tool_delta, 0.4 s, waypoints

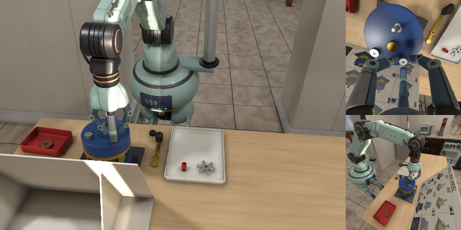R -152 508 655, -1 100 0, 95 1 -31, 26, tips 0 -21 147, 18 11 146, -18 10 147. Base. Camera 661, 0 57 82, 100 0 0

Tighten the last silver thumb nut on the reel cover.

R500500500500500390500t500501499i499499500m500500500 B499500500
